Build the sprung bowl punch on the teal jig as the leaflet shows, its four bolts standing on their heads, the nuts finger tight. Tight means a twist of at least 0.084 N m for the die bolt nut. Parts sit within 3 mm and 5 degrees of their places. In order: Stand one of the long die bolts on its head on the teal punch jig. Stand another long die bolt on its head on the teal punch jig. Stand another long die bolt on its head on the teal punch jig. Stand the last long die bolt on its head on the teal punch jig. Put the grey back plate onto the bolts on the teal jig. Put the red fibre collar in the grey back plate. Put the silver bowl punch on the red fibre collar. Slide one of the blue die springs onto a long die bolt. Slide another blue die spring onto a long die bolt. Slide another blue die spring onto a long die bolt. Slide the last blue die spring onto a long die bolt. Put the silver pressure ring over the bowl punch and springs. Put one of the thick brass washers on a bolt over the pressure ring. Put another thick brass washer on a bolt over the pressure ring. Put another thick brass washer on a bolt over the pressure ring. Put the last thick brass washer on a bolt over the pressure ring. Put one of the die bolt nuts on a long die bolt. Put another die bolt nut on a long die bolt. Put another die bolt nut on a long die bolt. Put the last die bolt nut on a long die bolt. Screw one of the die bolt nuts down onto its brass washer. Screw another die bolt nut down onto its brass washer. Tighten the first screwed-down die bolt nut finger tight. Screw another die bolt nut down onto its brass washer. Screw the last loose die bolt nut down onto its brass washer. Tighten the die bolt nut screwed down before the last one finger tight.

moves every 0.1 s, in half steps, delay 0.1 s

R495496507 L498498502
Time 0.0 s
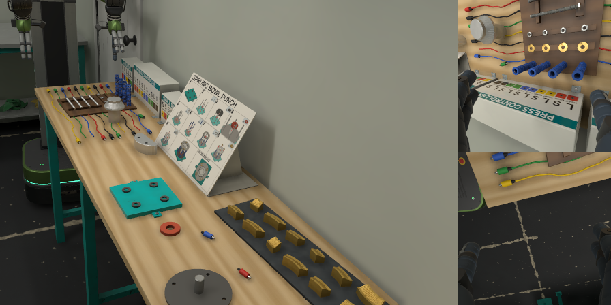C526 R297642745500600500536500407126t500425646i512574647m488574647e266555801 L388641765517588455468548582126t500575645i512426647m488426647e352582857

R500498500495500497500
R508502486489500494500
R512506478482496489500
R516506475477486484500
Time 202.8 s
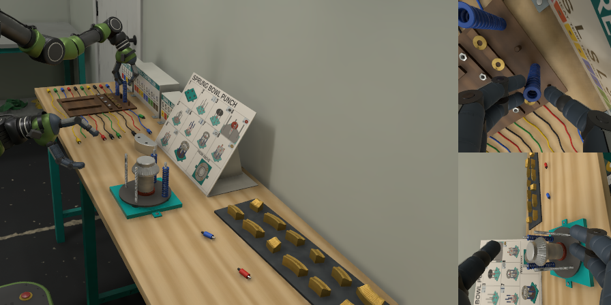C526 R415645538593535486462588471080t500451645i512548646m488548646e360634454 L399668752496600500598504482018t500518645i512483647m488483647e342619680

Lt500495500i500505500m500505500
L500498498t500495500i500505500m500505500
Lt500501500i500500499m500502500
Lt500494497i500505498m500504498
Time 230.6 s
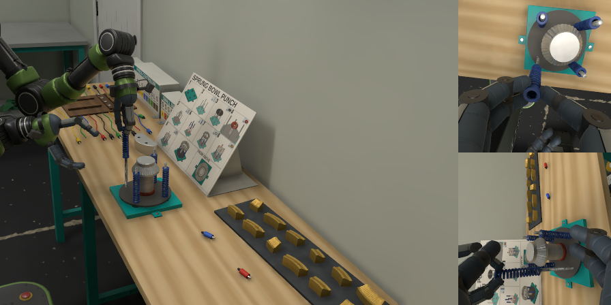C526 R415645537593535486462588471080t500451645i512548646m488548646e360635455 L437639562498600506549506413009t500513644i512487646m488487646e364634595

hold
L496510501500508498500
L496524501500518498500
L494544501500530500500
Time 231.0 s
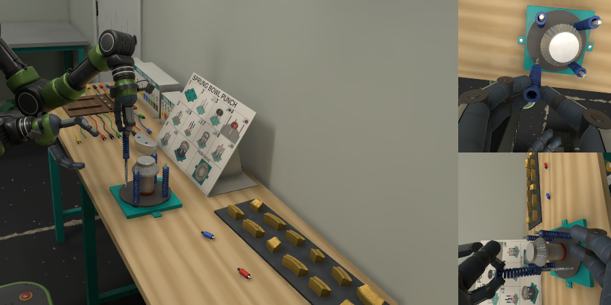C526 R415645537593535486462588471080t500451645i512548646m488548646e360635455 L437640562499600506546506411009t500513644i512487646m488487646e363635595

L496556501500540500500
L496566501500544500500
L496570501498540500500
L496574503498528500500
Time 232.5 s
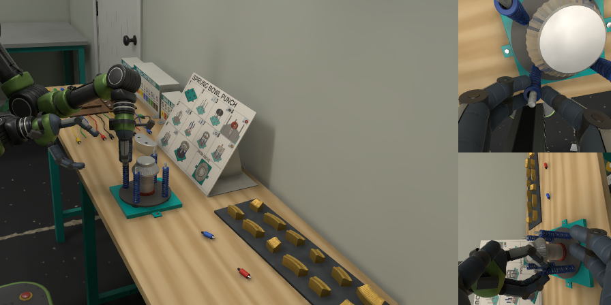C526 R415645537593535486462588471080t500451645i512548646m488548646e360635454 L437664562500600506517506402011t500515645i512486646m488486646e357640598

Lt500503500i500496500m500496500
Lt500506500i500494500m500494500
Lt500506500
Li500496500
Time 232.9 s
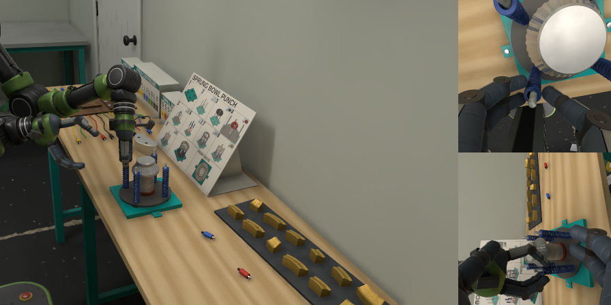C526 R415645537593535486462588471080t500451645i512548646m488548646e360635455 L437664562500600506517506402021t500519645i512481646m488481646e357640598

hold
hold
Lm500499500
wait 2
R485516509t500506500i500495500m500495500 L498476500t500509500i500491500m500491500
R474534517 L498454502t500517500i500483500m500483500
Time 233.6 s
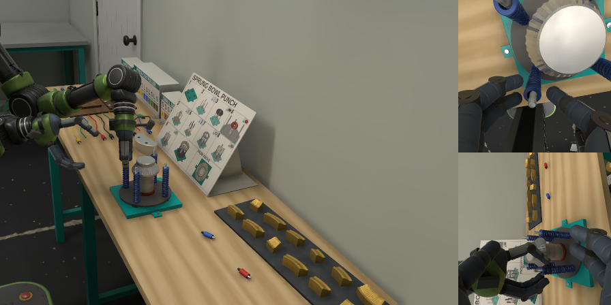C526 R415646537593535486462588471078t500452645i512547646m488547646e361635455 L437664562500600506517506402030t500524645i512477646m488477646e357640598

R470562524t500506500i500495500m500495500 L498426502i500485500m500485500
R472580523t500506500i500495500m500495500 L498416502t500509500
R476578516i500495500m500495500 L498418500
R482562511t500501500i500499500m500499500 L496436501
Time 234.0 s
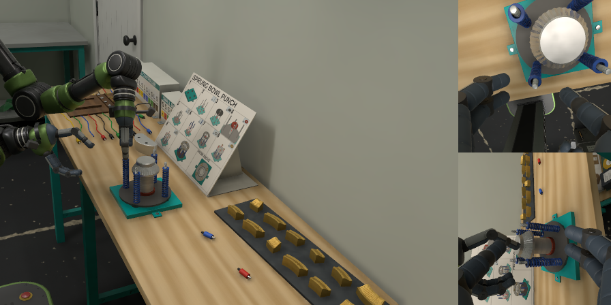C526 R410657541593534486463588471064t500460645i512541646m488541646e369639461 L437651562500600506517506402059t500539645i512463646m488463646e362637597

R489536506t500505500i500496500m500496500 L496460501
Rt500501500i500498500m500498500 L496482501
R496504501t500503500i500497500m500497500
Rt500499500i500499500m500499500
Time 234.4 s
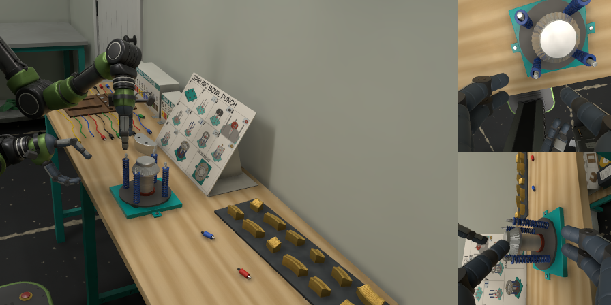C526 R409662542593535486463588471059t500462645i512538646m488538646e370640463 L437646562500600506517506402059t500539645i512462646m488462646e363635596

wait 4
R496498503
hold
hold
hold
B500496500
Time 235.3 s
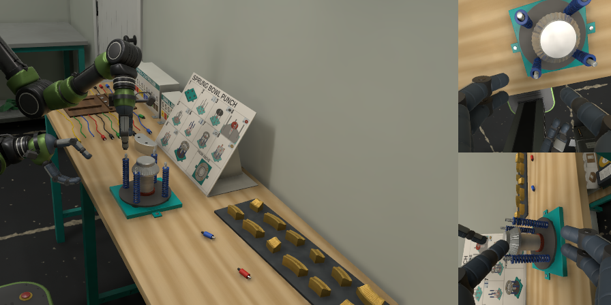C526 R409662542593535486462588471060t500461645i512538646m488538646e370640463 L437646562500600506517506402059t500539645i512462646m488462646e363635596

B500492500
B500487500
B500483500
B500478500
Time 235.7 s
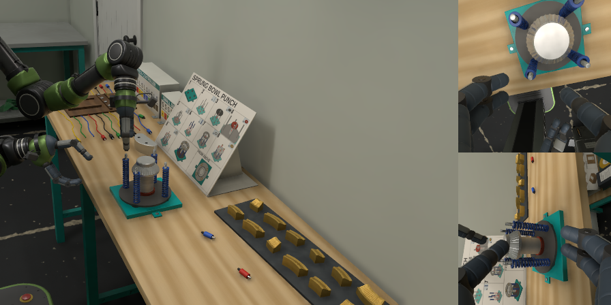C526 R411662538593535486462588471060t500461645i512538646m488538646e373640459 L439646558500600506517506402059t500539645i512462646m488462646e366635592

B500474500
B500470500
B500466500
B500463500
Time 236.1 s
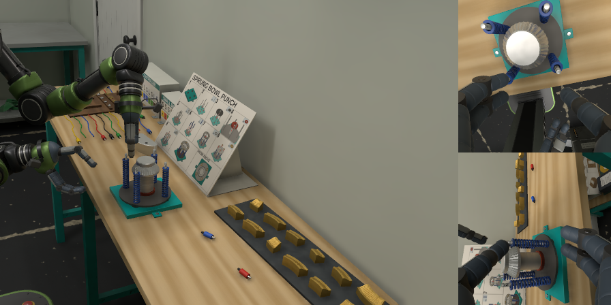C526 R417662527593535486462588471060t500461645i512538646m488538646e379640448 L445646547500600506517506402059t500539645i512462646m488462646e372635581

B500459500
B500455500
B500452500
B500449500
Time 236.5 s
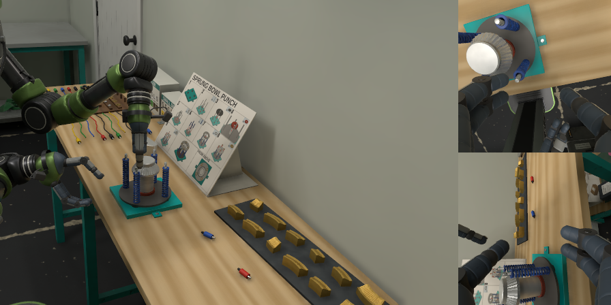C526 R426662511593535486462588471060t500461645i512538646m488538646e387640432 L454646531500600506517506402059t500539645i512462646m488462646e380635565

B500446500
B500443500
B500441500
B500438501
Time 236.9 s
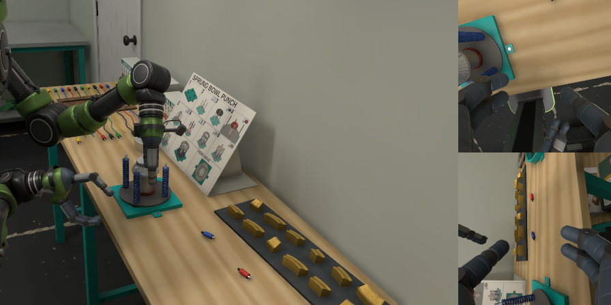C526 R438662490593535486462588471060t500461645i512538646m488538646e399640412 L465646510500600506517506402059t500539645i512462646m488462646e392635545

B500436501
B500435500
B500434500
B500432500
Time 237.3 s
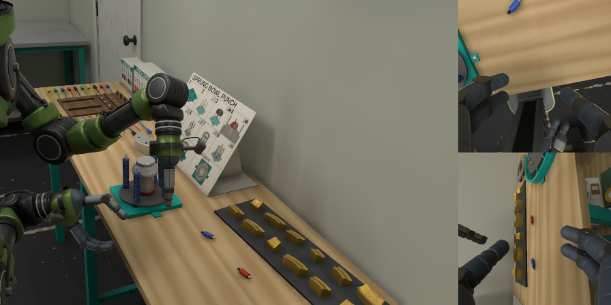C526 R451662467593535486462588471060t500461645i512538646m488538646e412640388 L478646487500600506517506402059t500539645i512462646m488462646e405635521

B500431500
B500430500
B500430500
B500430500
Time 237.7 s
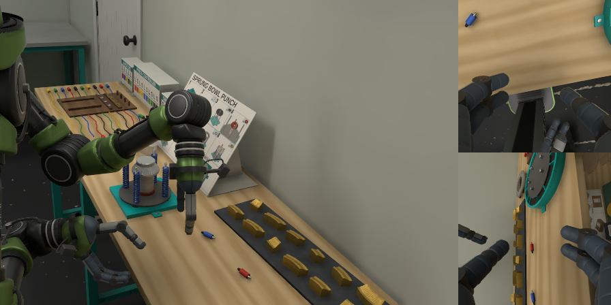C526 R465662441593535486462588471060t500461645i512538646m488538646e426640362 L493646461500600506517506402059t500539645i512462646m488462646e419635496

B500431500
B500431500
B500431500
B500432500
